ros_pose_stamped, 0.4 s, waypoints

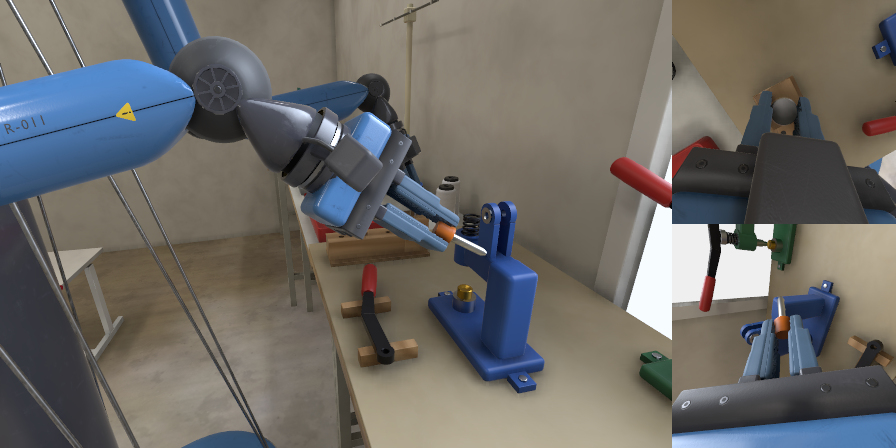R 442 -184 219, 80 4 -59, -54 -37 -76, 16. L 553 208 122, 34 -25 -91, -59 -81 0, 27. Base. Camera 313 -501 358, 10 92 -37, 99 -12 -4
right_pose: {position: {x: 0.4423, y: -0.1841, z: 0.2185}, orientation: {x: -0.744, y: 0.494, z: -0.361, w: 0.269}}
right_gripper: {position: 0.0156}
left_pose: {position: {x: 0.5533, y: 0.2083, z: 0.1224}, orientation: {x: 0.929, y: -0.302, z: 0.205, w: 0.067}}
left_gripper: {position: 0.0269}
base: {forward: 0.0000, left: 0.0000, turn_left: 0.000}

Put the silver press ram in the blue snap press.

right_pose: {position: {x: 0.4423, y: -0.1841, z: 0.2186}, orientation: {x: -0.744, y: 0.494, z: -0.361, w: 0.270}}
right_gripper: {position: 0.0000}
left_pose: {position: {x: 0.5529, y: 0.2082, z: 0.1601}, orientation: {x: 0.928, y: -0.302, z: 0.206, w: 0.066}}
left_gripper: {position: 0.0000}
base: {forward: 0.0001, left: -0.0001, turn_left: 0.000}
